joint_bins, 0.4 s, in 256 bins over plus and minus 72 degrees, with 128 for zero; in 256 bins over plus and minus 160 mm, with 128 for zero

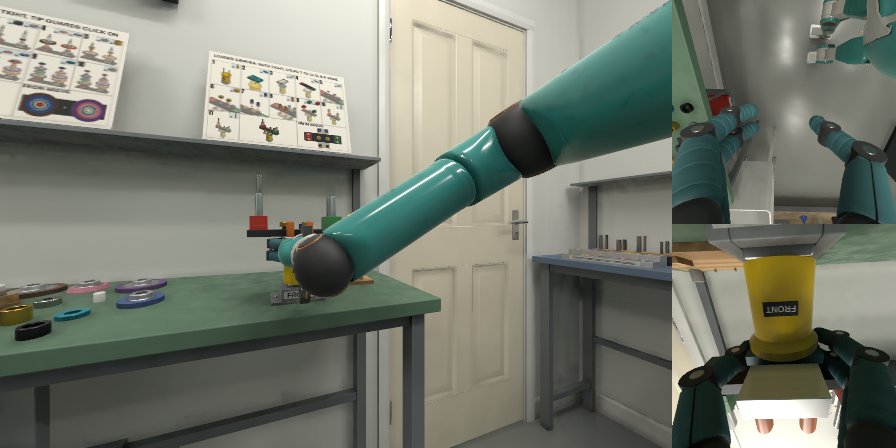R joints 109 48 -105 107 -9 -85 31, 676 -98 113, 100 -1 0, 1 100 0, 59, tips 0 -39 145, 12 38 147, -12 35 146. L joints 141 89 -78 132 129 -96 73, 317 207 235, 1 -1 -100, -100 3 -1, 56, tips 0 37 146, 12 -36 147, -12 -36 147. Torso joints 410. Base. Head -18 0. Camera 185 -28 162, 95 -31 0, -31 -95 0

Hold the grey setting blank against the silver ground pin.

130 130 130 131 131 128 125 89 128 128 128 128 128 128 128 128 128 128 128 128 128 128 128 128 114 128 128 128 128 128 128 128 128 128 128 128 128 128 128 128
